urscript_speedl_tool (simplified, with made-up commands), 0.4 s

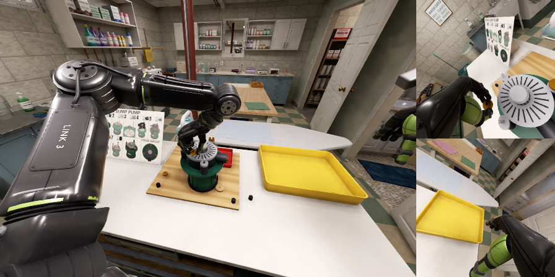R 470 214 290, 0 100 -1, 50 1 87, 96, tips 15 -12 123, 21 106 124, 4 106 125, -13 107 122, -28 104 102. L -53 306 392, -1 100 0, 97 1 -25, 16, tips 13 -30 124, 24 -60 125, 5 -62 125, -10 -43 55, -22 -42 51. Base. Camera 1423, 0 55 84, 100 0 0

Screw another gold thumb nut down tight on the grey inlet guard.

right: speedl(in_tool([-0.003, 0.001, 0.001, 0.00, 0.00, 0.00]), a=5)
right: rq_move(0)
right: set_thumb([0.000, 0.000, 0.000])
right: set_index([0.000, 0.000, 0.000])
right: set_middle([0.000, 0.000, 0.000])
right: set_ring([0.000, 0.000, 0.000])
right: set_little([0.000, 0.000, 0.000])
left: speedl(in_tool([0.006, 0.093, -0.015, 0.00, 0.02, -0.83]), a=5)
left: rq_move(251)
left: set_thumb([0.000, 0.000, 0.000])
left: set_index([0.000, 0.000, 0.000])
left: set_middle([0.000, 0.000, 0.000])
left: set_ring([0.000, 0.000, 0.000])
left: set_little([0.000, 0.000, 0.000])
set_base([0.000, 0.000, 0.000])
